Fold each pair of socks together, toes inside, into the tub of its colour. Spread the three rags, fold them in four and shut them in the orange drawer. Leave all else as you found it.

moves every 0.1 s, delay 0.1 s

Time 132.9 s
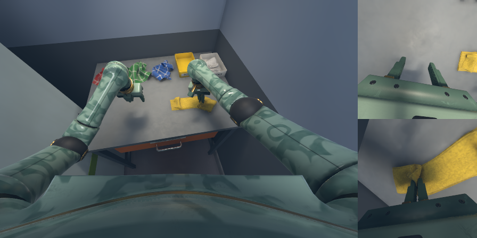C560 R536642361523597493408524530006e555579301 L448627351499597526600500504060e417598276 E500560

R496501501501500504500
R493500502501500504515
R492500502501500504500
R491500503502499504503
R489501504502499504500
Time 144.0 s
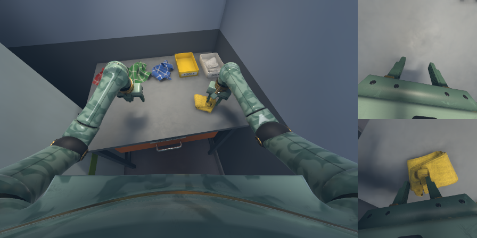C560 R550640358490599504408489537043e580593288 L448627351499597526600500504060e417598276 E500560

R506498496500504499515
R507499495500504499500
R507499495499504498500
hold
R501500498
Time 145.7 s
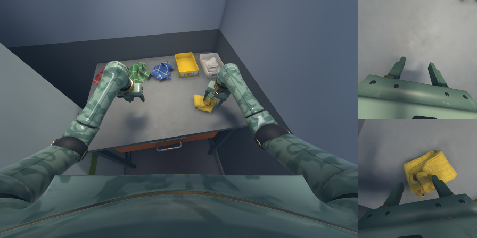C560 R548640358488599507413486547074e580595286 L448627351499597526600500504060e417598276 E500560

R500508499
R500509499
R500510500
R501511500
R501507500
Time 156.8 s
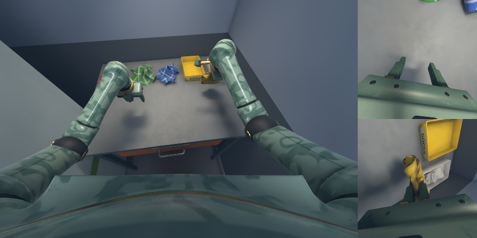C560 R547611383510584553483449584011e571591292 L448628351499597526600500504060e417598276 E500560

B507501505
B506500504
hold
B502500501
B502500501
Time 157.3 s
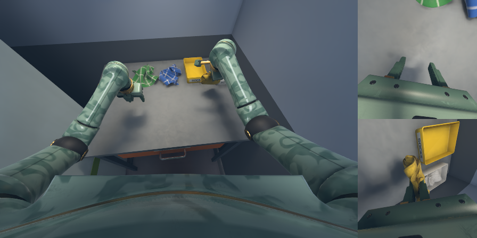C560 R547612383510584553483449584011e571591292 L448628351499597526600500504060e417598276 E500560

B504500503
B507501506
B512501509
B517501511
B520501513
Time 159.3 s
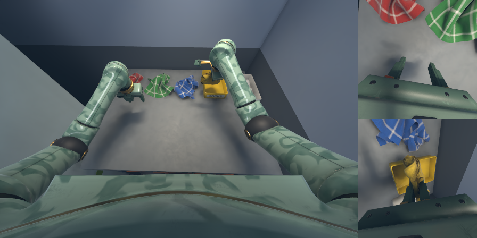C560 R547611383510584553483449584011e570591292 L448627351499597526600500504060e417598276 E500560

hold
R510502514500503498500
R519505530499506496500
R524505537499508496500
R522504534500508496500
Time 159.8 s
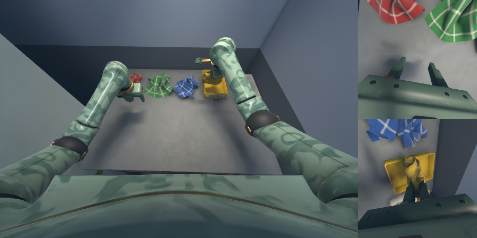C560 R551613389515585551485451586011e570586296 L448627351499597526600500504060e417598276 E500560

R514502520
R506500507
hold
R500499500
hold
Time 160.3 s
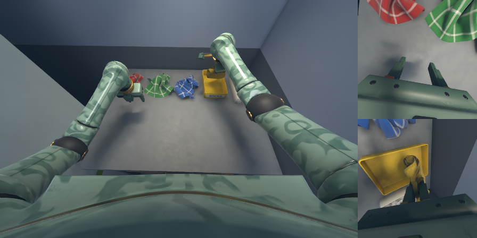C560 R557614398521584550489451587011e568577302 L448627351499597526600500504060e417598276 E500560

hold
hold
hold
hold
hold
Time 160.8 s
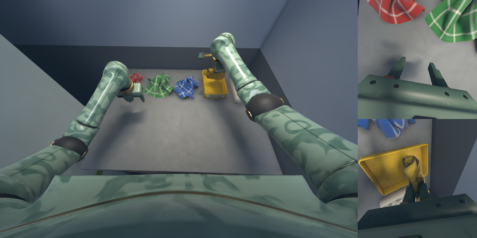C560 R557614399521584550489451587011e568577302 L448627351499597526600500504060e417598276 E500560

hold
hold
hold
hold
hold
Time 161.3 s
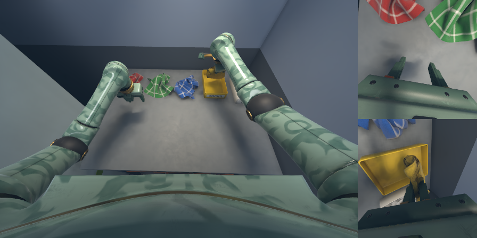C560 R557614399521584550489451587011e568577302 L448627351499597526600500504060e417598276 E500560

hold
hold
hold
hold
R500500500
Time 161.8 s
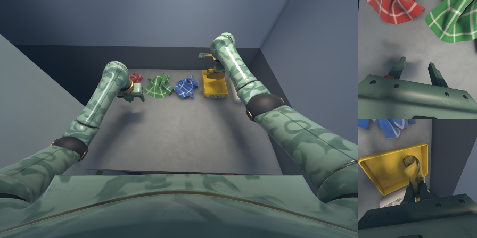C560 R557614399521584550489451587011e568577302 L448627351499597526600500504060e417598276 E500560

R501506502
R502511504501500499500
R502515504502500499500
R501515503502500500500
R501515502502500501500
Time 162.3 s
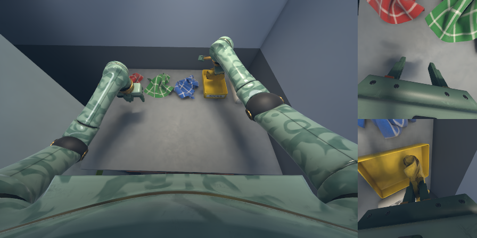C560 R557618400522583551489450586011e567576303 L448627351499597526600500504060e417598276 E500560

R501514502
R501516500501500500500
R500516499
R500516499
R500515499
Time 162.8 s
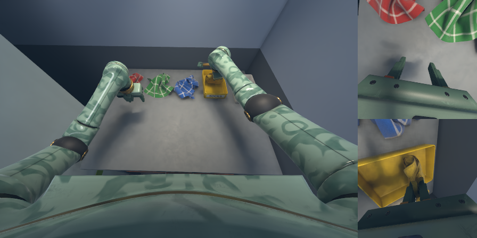C560 R558627401522582552489449585011e566577302 L448627351499597526600500504060e417598276 E500560

R500513498499500501500
R500511496498500502500
R500509493497501502500
R500508491497501502500
R500508490497501502500
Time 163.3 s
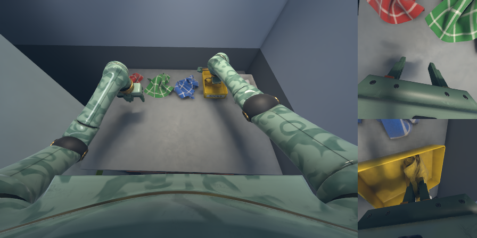C560 R558634399520584550490451587011e565577302 L448627351499597526600500504060e417598276 E500560

R501508490497501501500
R501508489497501501500
R500508489496501502500
R500508489495502502500
R500508488495502502500
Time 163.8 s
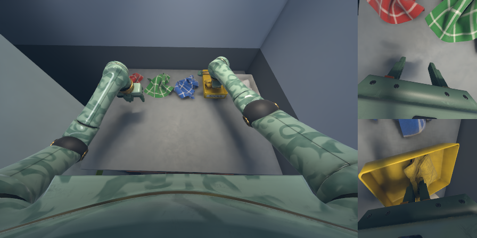C560 R558638394519588545492456589011e567581300 L448627351499597526600500504060e417598276 E500560

R500508487495501502500
R501507487495501502500
R501504492
R500502496
hold
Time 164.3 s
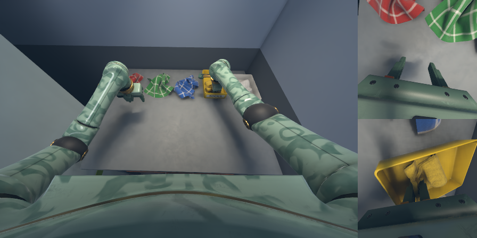C560 R558642389517591537495463593011e567583298 L448627351499597526600500504060e417598276 E500560

hold
hold
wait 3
R500500497497501500510
R500500495494501500516
R500499494492501500500
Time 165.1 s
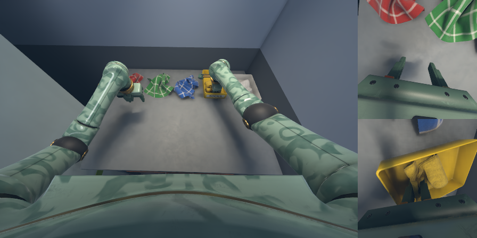C560 R558643388517592535496465594026e567583299 L448627351499597526600500504060e417598276 E500560

R500497495492502500513
R499497495492502501500
R499496495492501501500
R499493495
R500489496
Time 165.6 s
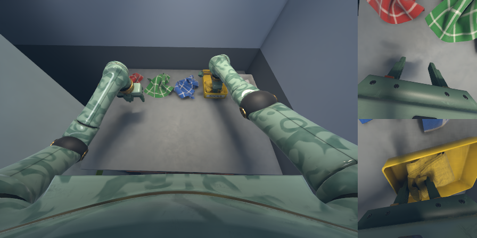C560 R558641385517596521498479598040e562575303 L448627351499597526600500504060e417598276 E500560

R502486496
R500482497500500500504
R497481496503500500500
R495479494506500501506
R493479489507499502500
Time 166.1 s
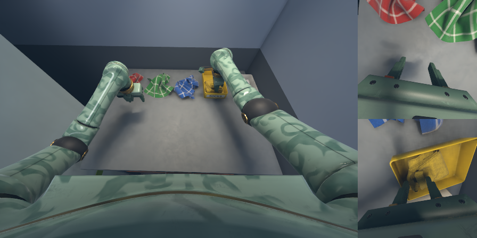C560 R557633383517596524498476597046e565580301 L448628351499597526600500504060e417598276 E500560

R491479487506499502500
R490483485504499502500
R487486484503500503500
R486489483502500503500e498513488
R484490481501500503500e496512488
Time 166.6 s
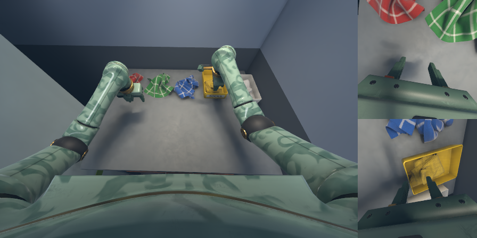C560 R552624376512594532498468595046e567591292 L448627351499597526600500504060e417598276 E500560

R482491479501500503500
R481493480501500503500
R488496487501500502500
R496499495
hold
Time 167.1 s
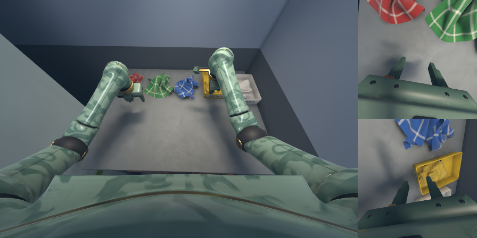C560 R544620368508594535499465594046e564597286 L448628351499597526600500504060e417598276 E500560

hold
R502501498499505505500 L507499502501501500500
R504503497498511509500 L515499504502502500500
R506504497497514511500 L520499505502503500500
R506503497497514511503 L520500505503503500500
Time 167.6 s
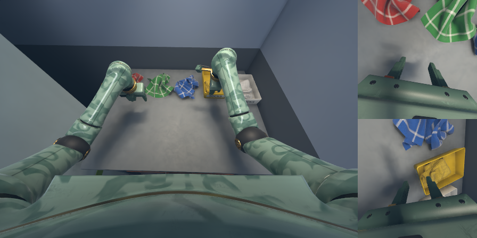C560 R545621367503595532512468594046e564598285 L452627352499596527600500502060e419598277 E500560

R506503496498514511500 L518500505503503500500
R505503496498514511500 L519499505503503500497
R505503496497514510500 L520499505502503499500
R505503497497514510500 L520500506502503499500
R504503497498514511500 L519500506503503500500
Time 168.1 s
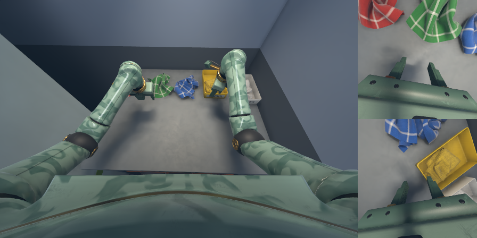C560 R548623365491596527541478589049e562599284 L462628355501595531600500497057e424598279 E500560

R503503497498514511500 L520499505503503500500
R503503497498513511500 L520499505503503500500
R503503497497513511500 L520500505502503500500
R502503497497514510500 L520500505502503500500
R501502497498514510500 L521500505503503500500
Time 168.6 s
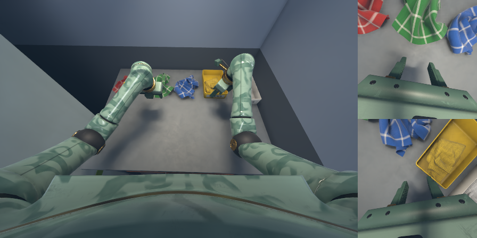C560 R550625364478594526564494576049e560600282 L472628359503594535600500491057e430597282 E500560

R502502497500515506500 L521499506503502499500
R503502498501515502500 L520501505502502499500
R503503498501515501500 L520502505502503499500
R503503498501515500500 L521502505502503500500
R503503498501516500500 L522502505502503500500
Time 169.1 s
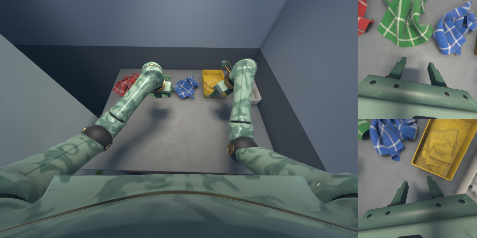C560 R551626363478592532583500556049e558602278 L483629362505592539599500487057e436596285 E500560

R503502498501516500500 L521503505
R503502497502515500500 L521504505501502499500
R503502497502515500497 L522504506502502499500
R503502497501516500500 L522505506502503500500
R503503497501516500500 L523506505502503500500
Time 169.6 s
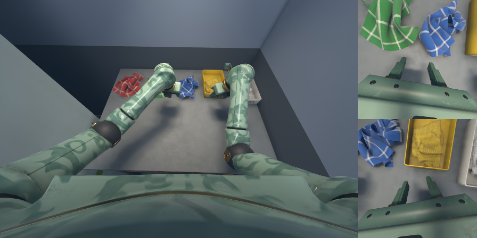C560 R553628362488591539595499530046e555605274 L495631365507591541599500483057e444594288 E500560

R502502497502516500500 L522506505502502499500
R501502497501514500500 L521505504502502499500
R501501498501509500500 L513502503
hold
hold
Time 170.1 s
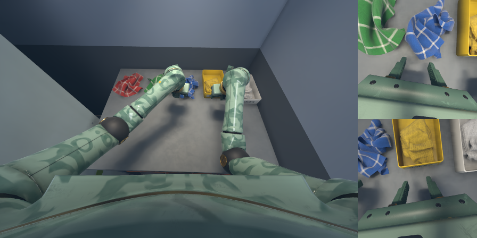C560 R554629361497590543600500507046e551606270 L504633368509590543598500479057e451591290 E500560

hold
hold
hold
L502504504500506500500
L505508508499512500500
L505510509499515500500
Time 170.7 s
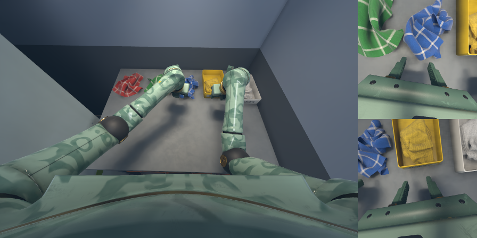C560 R554629361497590543600499507046e551606270 L505635369511590542597500474057e451591291 E500560

L505510508500516500500
L504510506500515500500
L504510505499514500500
L503510504499509500500
L501510503
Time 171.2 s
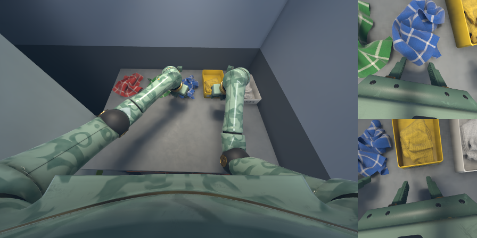C560 R554629361497590543600499507046e551606270 L507640373522591536586500449057e452587294 E500560

L501510503
L501510502
L501510502
L501510501500500500497
L501506500
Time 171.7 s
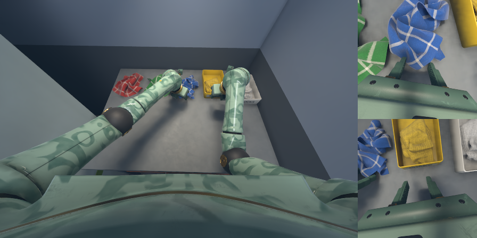C560 R554629361497590543600499507046e551606270 L507646374522591536586500449057e455585295 E500560

hold
hold
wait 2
L500500501500500500492
L501501501500500500481
L502501502
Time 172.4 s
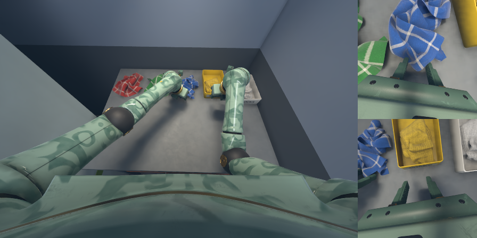C560 R554629361497590543600499507046e551606270 L508647375522591536586500448045e457585295 E500560

hold
hold
hold
L501501500501500500490
L501501501501500500490
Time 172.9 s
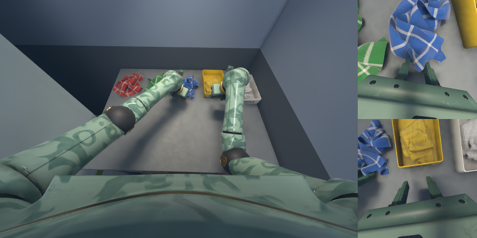C560 R554629361497590543600499507046e551606270 L508647375522591536586500449035e458584295 E500560

hold
hold
L501501500500500500490
L500501500500500500490
L500501500500500500503
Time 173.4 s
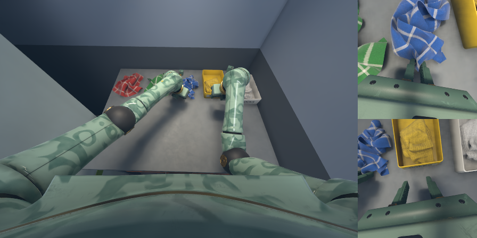C560 R554629361497590543600499507046e551606270 L508647375522591536586500449015e458584295 E500560

L500501500500500500494
hold
hold
L500501501500500500494
L500501501500500500494
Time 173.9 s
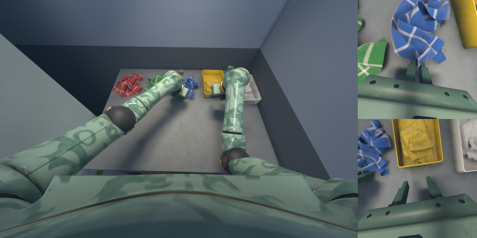C560 R554629361497590543600499507046e551606270 L508647375522591536586500449011e458584295 E500560

hold
hold
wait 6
L499490497
L497480494
L494477491
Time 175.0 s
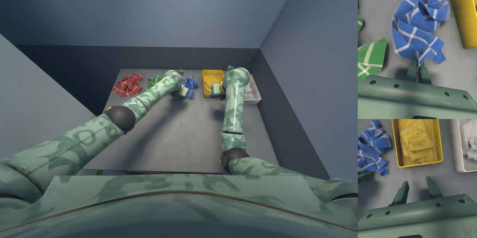C560 R554629361497590543600500507046e551606270 L508646375522591536586500448008e457584295 E500560

L493481489500499500500e481508497
L492487488500495500500
L489492487500491500500
L486494486500489500500
L483494485500488500500
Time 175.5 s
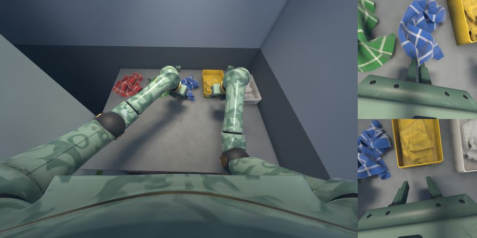C560 R554629361497590543600500507046e551606270 L504637369519590538589500454008e448590292 E500560

L481495483499488500500
L478496481499488500500
L475496479500488500500
L473497478500488500500
L471498477500488501500
